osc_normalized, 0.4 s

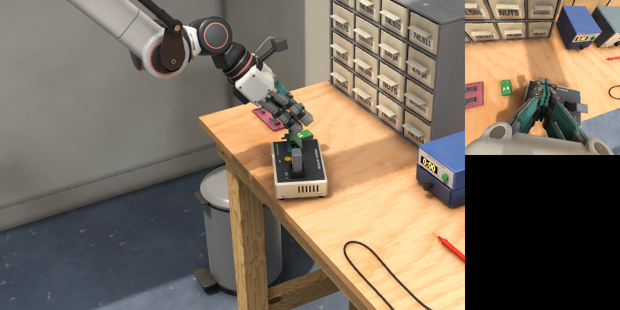R -5 -828 107, -27 -59 -76, -91 42 0, 0. Camera -1192 -189 869, 79 -32 -53, -42 -90 -7

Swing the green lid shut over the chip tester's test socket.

[0.044, 0.093, -0.125, 0.000, 0.000, 0.000, 1.00]
